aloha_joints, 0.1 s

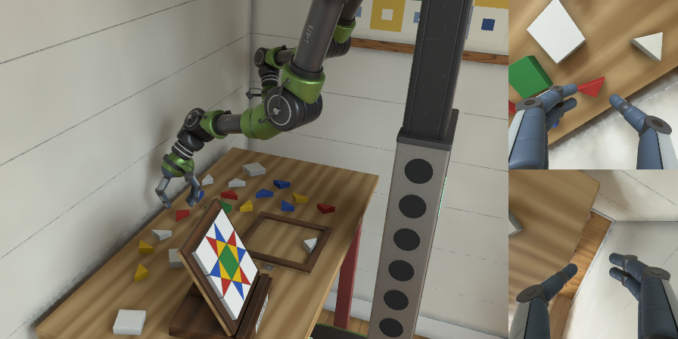R joints 35 22 52 17 -110 26, 449 -444 92, 0 0 -100, 50 -87 0, 45, tips 0 -32 146, 12 31 147, -12 31 147. L joints -22 9 63 -42 -62 -94, 510 115 52, 0 0 -100, 69 72 0, 46, tips 0 32 145, 12 -31 146, -12 -31 146. Torso joints 841. Base. Camera -176 1320 846, 32 -84 -45, -93 -37 3
[-0.390, 0.155, 1.102, -0.740, -1.089, -1.640, 0.37, 0.000, 0.032, 0.145, 0.012, -0.031, 0.146, -0.012, -0.031, 0.146, 0.613, 0.380, 0.906, 0.292, -1.922, 0.447, 0.36, 0.000, -0.032, 0.146, 0.012, 0.031, 0.147, -0.012, 0.031, 0.147, 0.841, 0.000, 0.000, 0.000]

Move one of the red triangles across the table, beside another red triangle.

[-0.399, 0.172, 1.041, -0.756, -1.063, -1.600, 0.37, 0.000, 0.032, 0.145, 0.012, -0.030, 0.146, -0.012, -0.030, 0.146, 0.613, 0.381, 0.904, 0.292, -1.922, 0.446, 0.36, 0.000, -0.032, 0.146, 0.012, 0.031, 0.147, -0.012, 0.031, 0.147, 0.841, 0.000, 0.000, 0.000]
